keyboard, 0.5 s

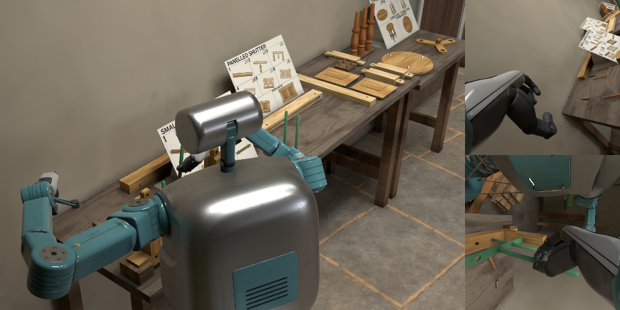R -154 1076 1691, -67 72 21, -26 4 -96, 3, tips 15 35 124, 23 51 124, 7 56 126. L -494 1035 1454, -8 91 42, 17 42 -89, 28, tips 16 -17 107, 16 -77 107, 6 -44 74. Base. Camera 1387, 0 52 85, 100 0 0

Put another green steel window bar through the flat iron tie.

R> a12 f59 s7 i2 l4 x3
